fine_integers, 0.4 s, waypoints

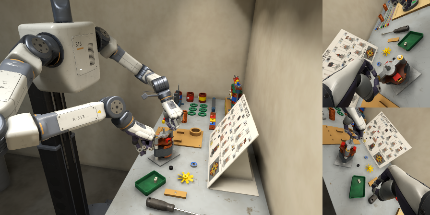R 441 -202 178, -2 -1 -100, 86 50 -2, 0, tips 13 38 123, 19 48 125, 7 44 68, -10 41 61, -21 40 55. L 492 67 134, 2 6 -100, -75 67 2, 0, tips 17 -36 106, 19 -58 107, 7 -44 68, -9 -40 60, -21 -40 55. Base. Camera 668 -846 644, -22 89 -39, 97 24 -1
44103,-20188,17802,-15580,-27153,306,0,1266,3799,12333,1913,4796,12465,652,4370,6840,-991,4104,6054,-2106,3971,5470,49190,6670,13363,-12640,28296,685,0,1712,-3615,10566,1852,-5777,10727,662,-4357,6761,-949,-3993,6037,-2122,-3970,5462,0,0,0

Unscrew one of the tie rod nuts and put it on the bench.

44121,-20179,17832,-15583,-27155,312,0,1437,4184,12214,1904,5012,12452,650,4371,6830,-1010,4133,6100,-2060,3973,5452,49074,6808,13298,-23381,20335,1193,0,1847,-4164,10306,1949,-5169,10422,664,-4410,6412,-998,-4144,5773,-2130,-4106,5200,-3,0,2
